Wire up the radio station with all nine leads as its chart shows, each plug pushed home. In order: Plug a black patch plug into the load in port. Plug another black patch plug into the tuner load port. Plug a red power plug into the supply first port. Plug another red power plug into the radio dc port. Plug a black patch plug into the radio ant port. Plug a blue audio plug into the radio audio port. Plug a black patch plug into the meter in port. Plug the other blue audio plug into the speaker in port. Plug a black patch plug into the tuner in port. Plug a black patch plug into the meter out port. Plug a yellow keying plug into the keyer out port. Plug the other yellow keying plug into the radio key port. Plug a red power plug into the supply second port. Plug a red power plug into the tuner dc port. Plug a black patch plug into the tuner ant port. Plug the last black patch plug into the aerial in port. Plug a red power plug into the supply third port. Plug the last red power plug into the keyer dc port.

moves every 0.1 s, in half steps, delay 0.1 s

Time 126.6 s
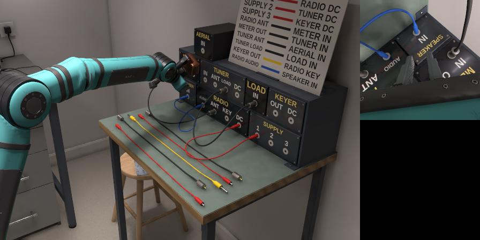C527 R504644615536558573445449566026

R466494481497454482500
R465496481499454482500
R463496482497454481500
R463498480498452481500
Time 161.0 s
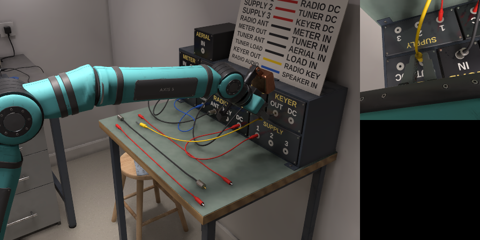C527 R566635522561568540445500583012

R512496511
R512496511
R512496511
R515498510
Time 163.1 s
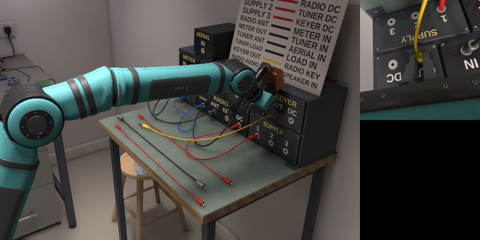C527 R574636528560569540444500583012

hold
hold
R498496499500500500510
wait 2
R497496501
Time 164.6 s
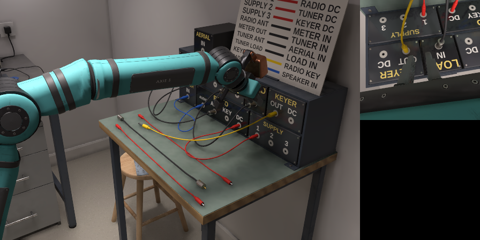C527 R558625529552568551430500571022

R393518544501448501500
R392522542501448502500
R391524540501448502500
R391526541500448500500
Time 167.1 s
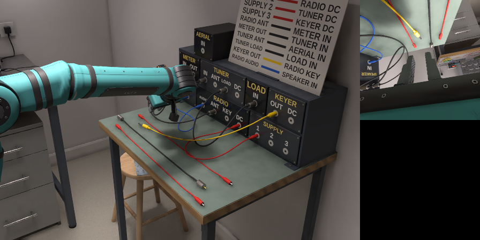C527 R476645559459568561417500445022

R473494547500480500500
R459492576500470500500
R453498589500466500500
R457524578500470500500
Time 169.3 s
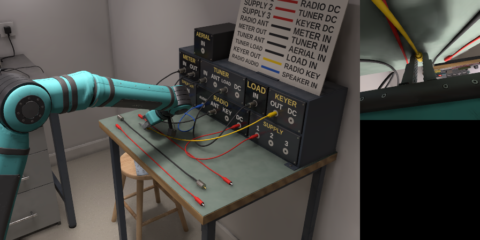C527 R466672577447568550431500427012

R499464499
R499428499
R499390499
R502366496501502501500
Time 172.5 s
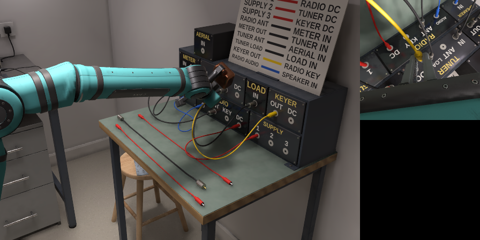C527 R530636558533556576441449563012

R505622551501518506500
R499616564
R501596564
R505572557
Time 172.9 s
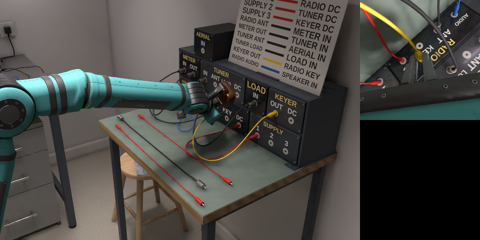C527 R533654563541557571452447570012

R504542537
hold
hold
hold
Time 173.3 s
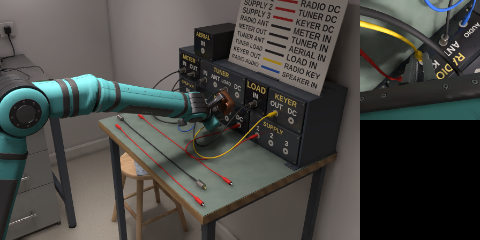C527 R534664571541558571453447570012

hold
R507498504499498502500
R513498509496498502500
R517498511
R517498511
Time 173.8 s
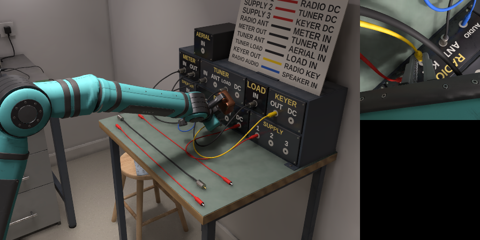C527 R534664571540558571453447570012

R515496510
R513496509
R513498509
R515496510
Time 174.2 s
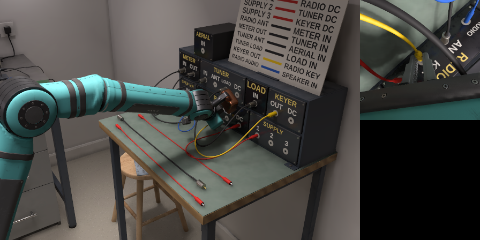C527 R537664573539559570453447571012

R515496510500500500500
R515496510
R517498511
R518498512
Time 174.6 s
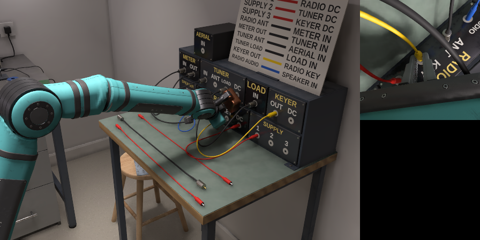C527 R539664575539560570452448571012

R518498512
R520498513
R522500515
R522500515
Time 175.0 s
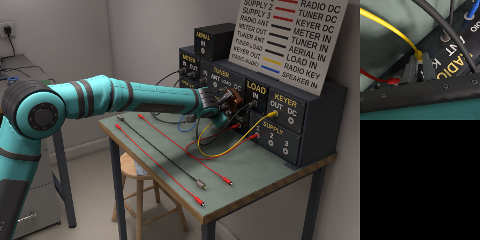C527 R541664576538560570452447571012

hold
hold
R505498503
R500498500
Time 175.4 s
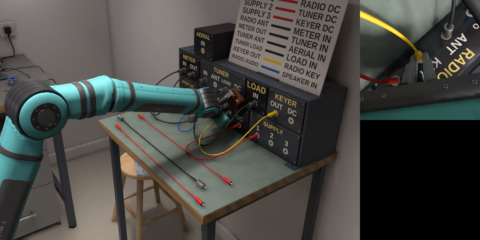C527 R543664577539559570453447571012

hold
hold
hold
hold
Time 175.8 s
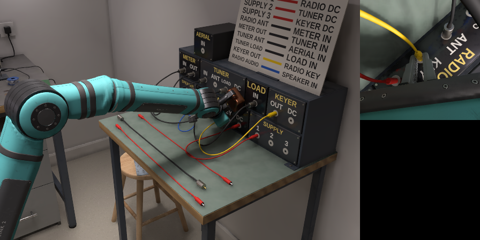C527 R543664577539559570452447571012

R498496499
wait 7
R498496499500500500510
hold
hold
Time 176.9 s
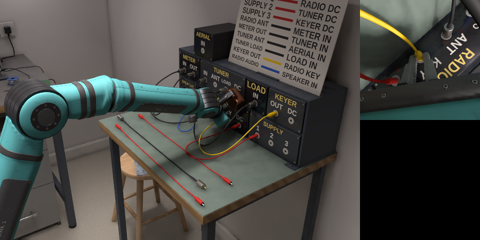C527 R543664577539559570453447571022

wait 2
R492490490
R487478477
R480466462
R475460454
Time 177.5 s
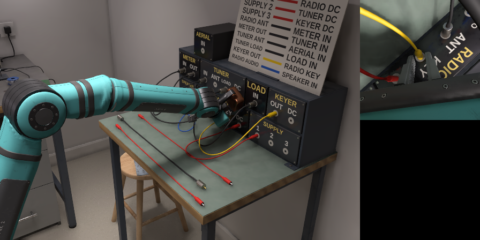C527 R542662575539559570453447571022

R475458452
R475454452
R479452452
R484448453
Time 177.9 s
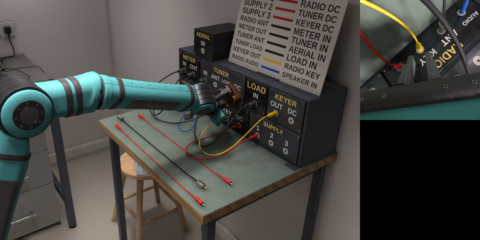C527 R538656568539559571453447570022

R491446456
R498442460
R504442462499504502500
R507442461497506501500
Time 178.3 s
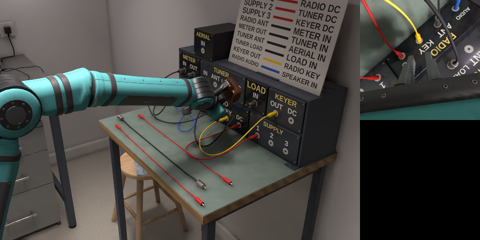C527 R537648561539559570453447571022

R508442460496512499500
R506444461494516501500
R503448462492520502500
R498450460489526503500
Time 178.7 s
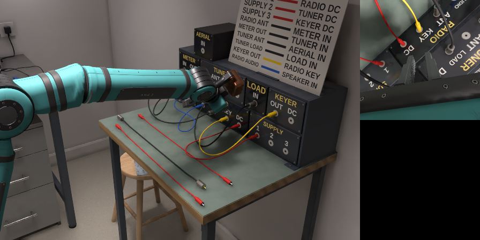C527 R538640555543561567457449574022

R497452452486532501500
R495454444484540501500
R494464438482544501500
R494474436482548502500
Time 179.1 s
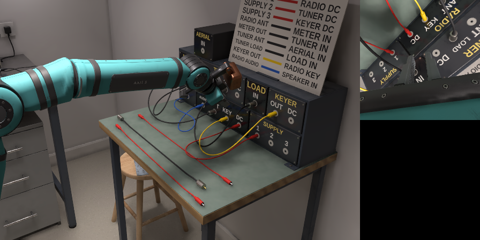C527 R538633548552566554471454584022

R493484433480548502500
R493492433481550502500
R491502432479550503500
R490508431480550502500
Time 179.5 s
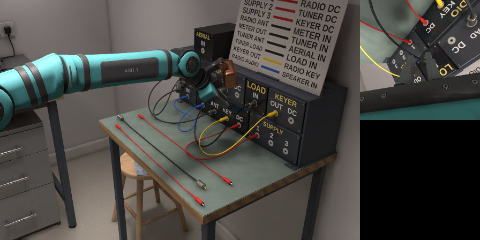C527 R537631538562571533495462592022

R490516432480548502500
R489522430480548503500
R489526431480548502500
R486528429480550503500
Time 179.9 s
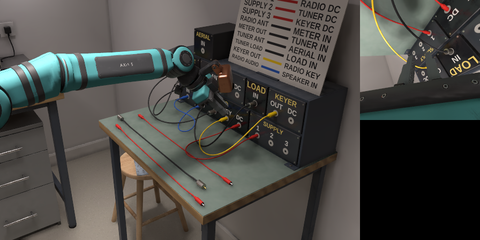C527 R536633528567574509519472594022

R486528431480550503500
R483526432480550504500
R483526432480550503500
R482526431479548503500
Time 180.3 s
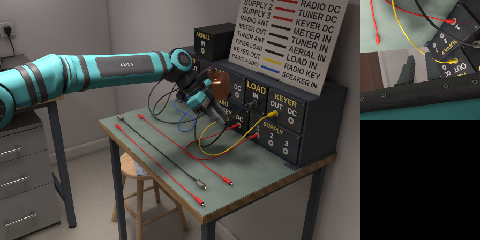C527 R534638517565575484543481588022

R482528432480548504500
R481528432479548504500
R483526434479550505500
R480526434481548505500
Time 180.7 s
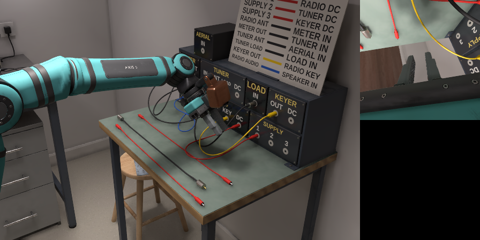C527 R532642507557572461565490576022

R482524441483544505500
R482522449485538505500
R487514463489528504500
hold
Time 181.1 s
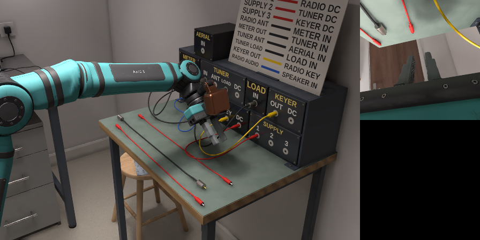C527 R530645498544569443580498560022

hold
hold
hold
R499498494
R513502473
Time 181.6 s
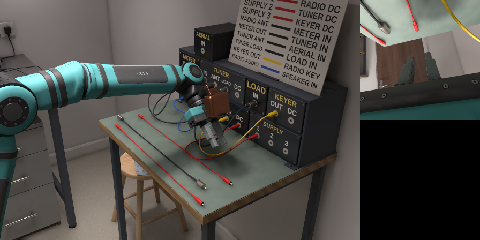C527 R529646496541568439583500555022

R528512451
R530548448
R524584461
R513610477
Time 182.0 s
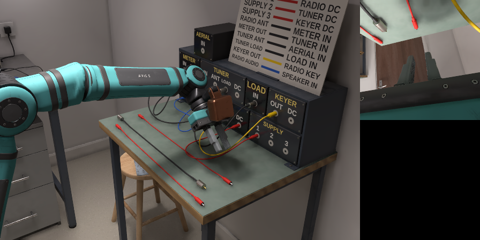C527 R532648491541568439583500555022

R506616487
R505598489
R505574489
R503544492
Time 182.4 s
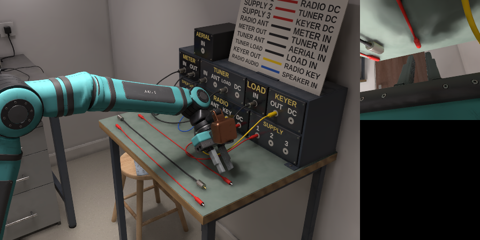C527 R534666488541568439583500556022

hold
hold
hold
R498498499
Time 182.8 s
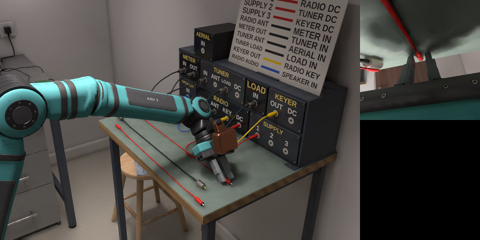C527 R535672487541568439583500555022

hold
R498498499498500499478
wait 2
R498496499500500500500
R498492499
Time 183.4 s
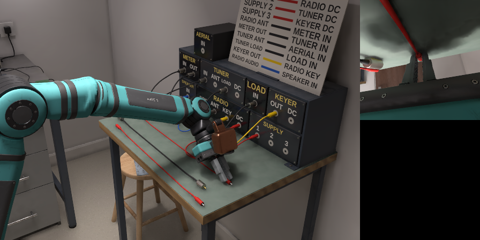C527 R535672487541568439583500555010

R498464499
R497428501
R497388501
R502370501503496499500
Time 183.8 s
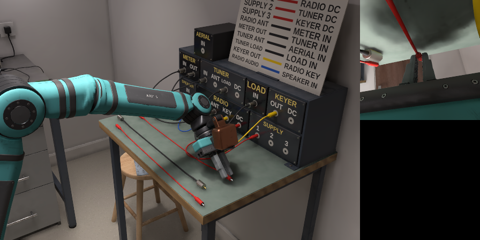C527 R535666487541568439583500555010

R514382504511486498500
R529410507519474496500
R538446512526464494500
R544472515530460493500
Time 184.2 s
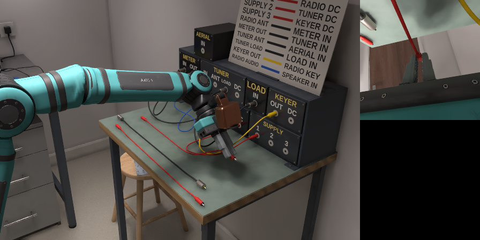C527 R537649488545571446579496562010

R546490517530458491500
R546496518532456492500
R545500520533456493500
R546498518533456492500
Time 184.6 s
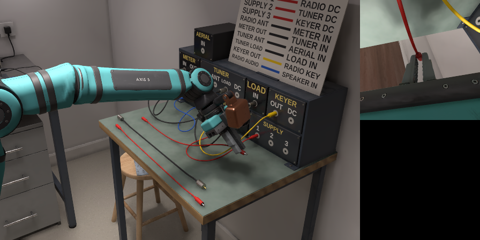C527 R545647491557576470563483576010

R543498519532456492500
R543500519531456493500
R541498519533456493500
R542498518533456493500
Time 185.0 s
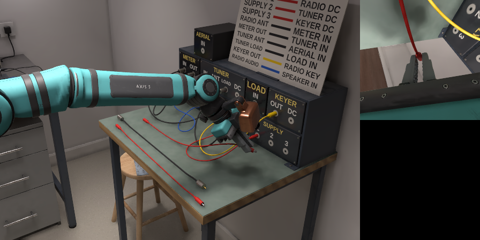C527 R552648494564577497544468584010

R540496518534458492500
R540496518534458492500
R540494517533458492500
R541494517533458492500
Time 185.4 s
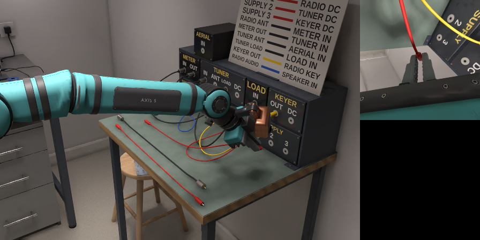C527 R558648497563573525523452585010

R539492517533458492500
R537494516533458492500
R536494516533456492500
R535494516534456492500
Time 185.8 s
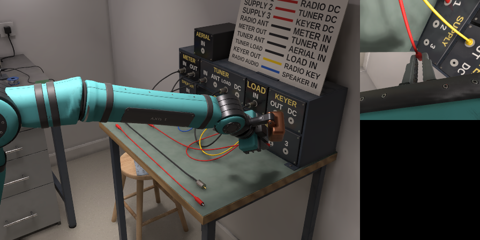C527 R564647499557565550503438578010

R536496516532456492500
R535498516533456492500
R534500517533458492500
R528510522532458493500
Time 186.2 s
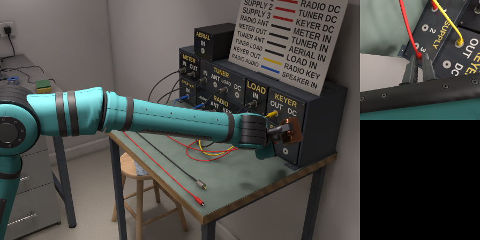C527 R570648502545553572484426565010

R512530545529464494500
R492554570523472496500
R477568593515482496500
R473572604
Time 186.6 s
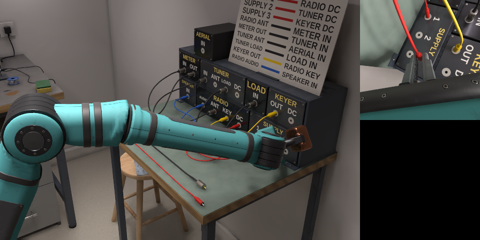C527 R572653509531540586471418549010

R479560595
R488548580
R494528552
hold
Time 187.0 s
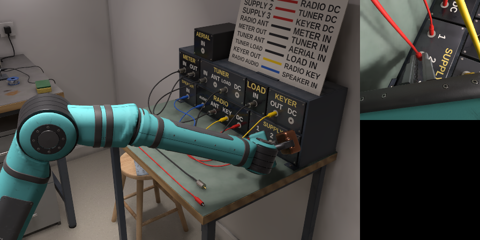C527 R570663523529538588469417547010

hold
hold
hold
hold
hold
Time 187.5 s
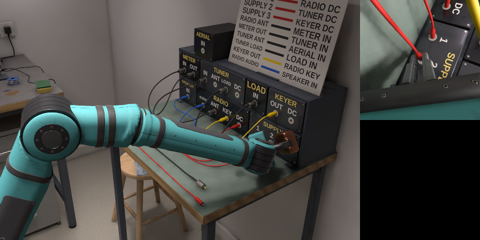C527 R570664525529538588469417547010

R497496501
hold
R496494502
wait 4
R503498502
R508498506
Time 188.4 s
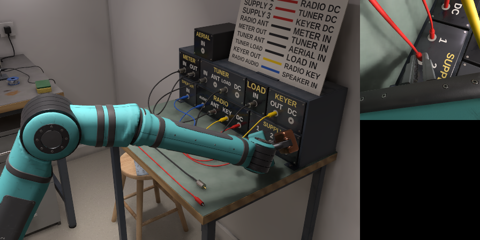C527 R570664526529538588469417547010

R513498509
R512498511
R511496509
R511496509
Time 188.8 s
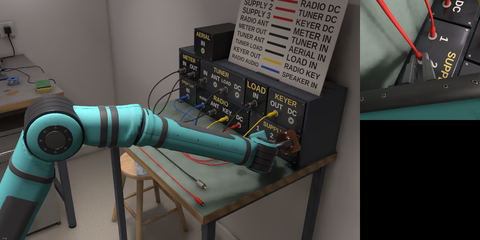C527 R572664527529538588469417547010

R512498508
R513498509
R515498510
R517500511
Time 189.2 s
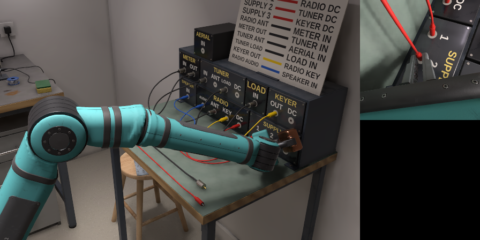C527 R573664528529538588469417547010

hold
hold
R504498505
R501496503
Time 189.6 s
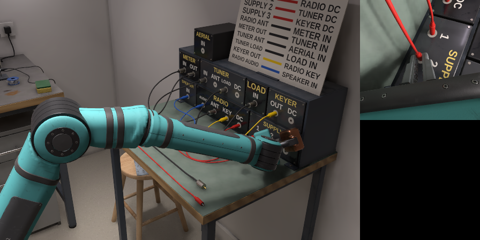C527 R574664528528539588469417546010

R499496502
hold
hold
hold
R497496501500500500500
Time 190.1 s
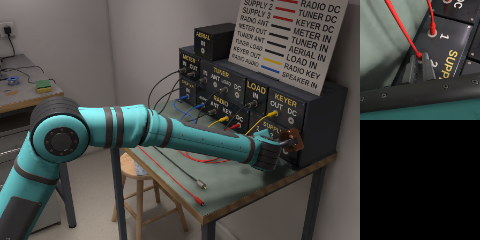C527 R574664528528539588469417547010

hold
hold
hold
R497496501500500500510
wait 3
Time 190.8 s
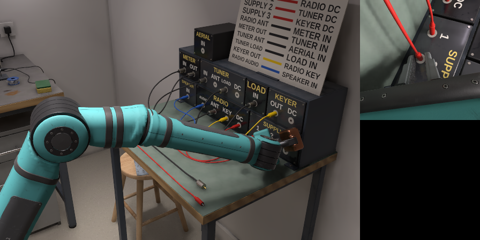C527 R574664528528539588469417547020

R498490489501500498500
R497476462
R502458432
R512438404
R520418395
